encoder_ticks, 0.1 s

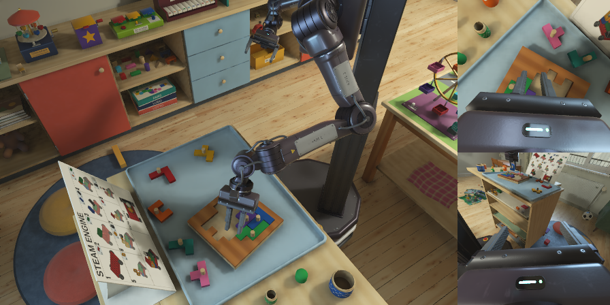R joints 0 51 -17 82 -75 36 158, 360 -206 127, 4 95 -30, 97 3 23, 110. L joints -38 13 54 105 -30 -64 -97, 163 646 89, 0 51 -86, 100 0 0, 28. Torso joints 827. Base. Camera -67 1155 1036, 28 -62 -74, -93 -36 -5
2045,2626,1853,2977,1192,2458,3849,110,1612,2196,2658,3242,1704,1319,949,28,827,0,0,2048

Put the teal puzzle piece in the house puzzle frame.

2043,2627,1854,2979,1192,2459,3850,110,1664,2272,2641,3171,1665,1354,911,28,827,0,0,2048
